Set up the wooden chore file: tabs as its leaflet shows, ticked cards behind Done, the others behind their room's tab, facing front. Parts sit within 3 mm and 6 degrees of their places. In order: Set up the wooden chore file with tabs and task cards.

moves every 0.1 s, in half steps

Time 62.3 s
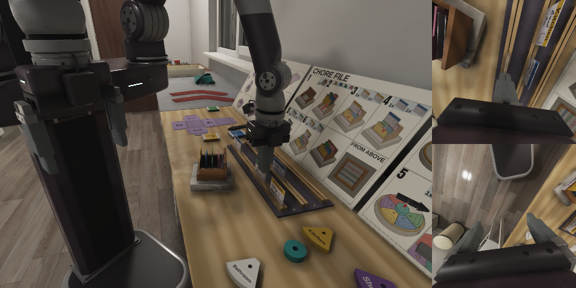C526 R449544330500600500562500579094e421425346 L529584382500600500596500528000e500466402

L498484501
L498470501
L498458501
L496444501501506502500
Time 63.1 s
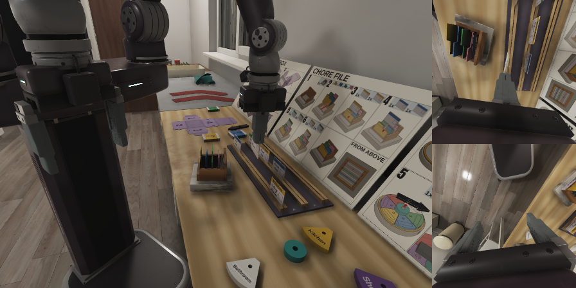C526 R449544330500600500562500579094e421425346 L523562383500600499599500514000e490449407

L410464509501522504500
L411486510501520504500
L423496508500518503500
L437502506500514503500
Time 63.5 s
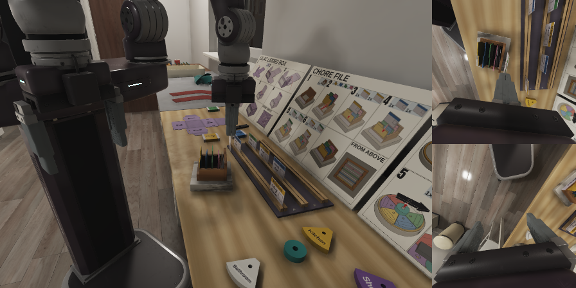C526 R449544330500600500562500579094e421425346 L506559385499600500600501500000e480442409

L449504505500512503500
L461506504500508503500
L473506505501506502500
L484506503501504502500
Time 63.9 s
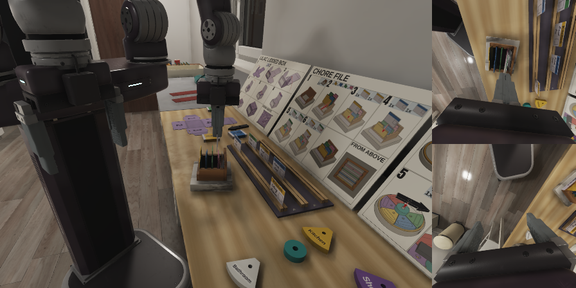C526 R449544330500600500562500579094e421425346 L499561386498600501600502494000e476441408

L492504499
L494502500498502501500
L497502500
hold
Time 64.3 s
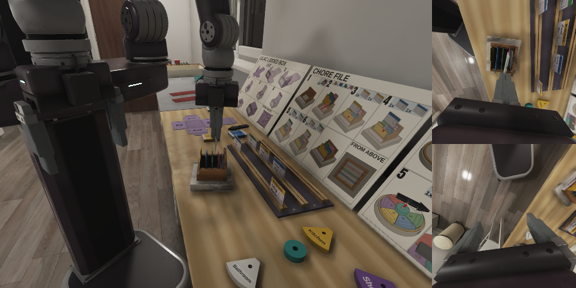C526 R449544330500600500562500579094e421425346 L498561385497600500600503493000e477442408

hold
hold
L498510501
L498524501
L498536501
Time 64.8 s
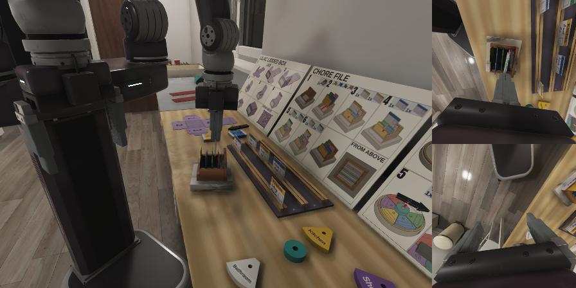C526 R449544330500600500562500579094e421425346 L498564385497600500600503493000e478443407

L498540501
L498536501
L498530501
L498520501
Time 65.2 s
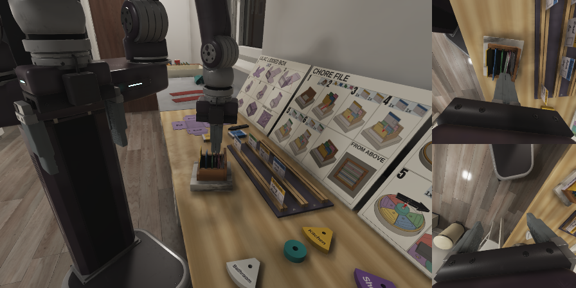C526 R449544330500600500562500579094e421425346 L498572385497600500600503493000e481449403

L498510501
L498504501
hold
hold
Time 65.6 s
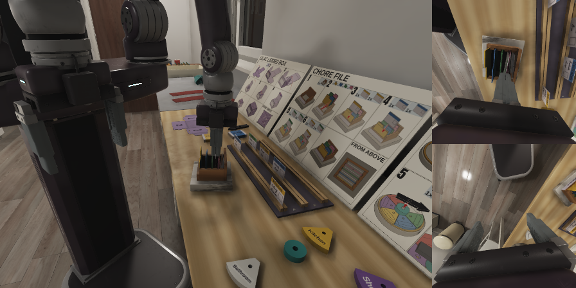C526 R449544330500600500562500579094e421425346 L498574385497600500600503493000e482451403

hold
hold
L498498501500500500513
hold
hold
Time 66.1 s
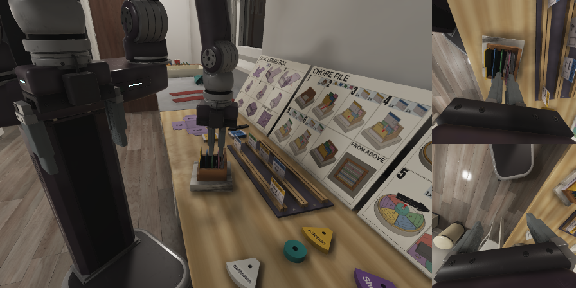C526 R449544330500600500562500579094e421425346 L498574385497600500600503493013e482450403

hold
L498494501
L498488501
L502482509500498500500
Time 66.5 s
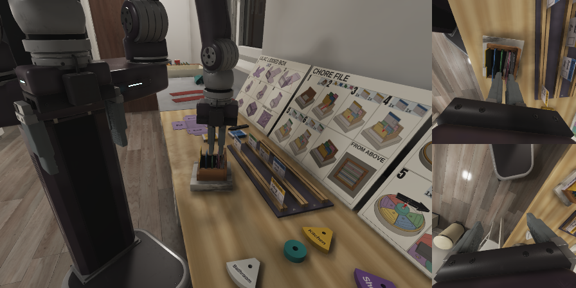C526 R449544330500600500562500579094e421425346 L498572385497600500600503493013e482450403

L511480519502496499500
L526482536502492499500
L539488558499488498500
L551494575499484498500
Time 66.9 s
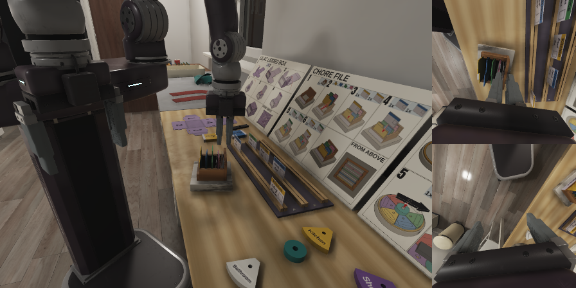C526 R449544330500600500562500579094e421425346 L505569395497600499600503500013e484447409

L557498582502482499500
Re502500499 L560498586503482497500e527506553
L560498586502484496500
L559502584502484496500
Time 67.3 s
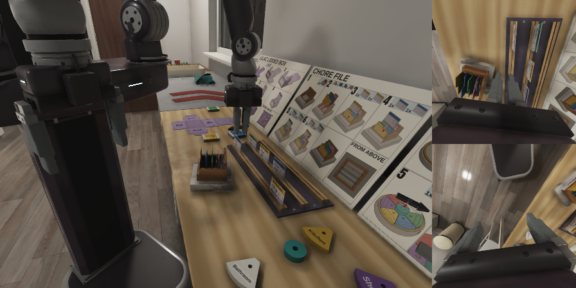C526 R450544330500600500562500579094e421425345 L517569412498600499599502512013e490448420

L557508582503484497500
L551514575503484497500
L543522563503486497500
L532528546503490497500
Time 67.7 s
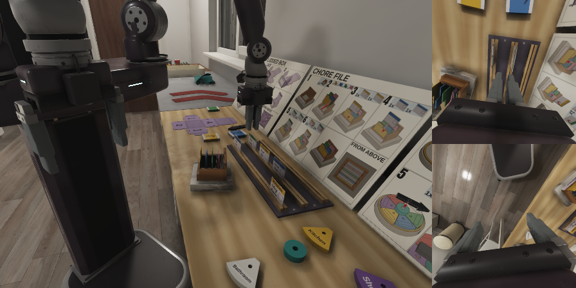C526 R450544330500600500562500579094e421425346 L528573426499600499597501523013e497452429

L520530530502492499500
L513528518500494497500
L505524509500496497500
L501518504502496499500
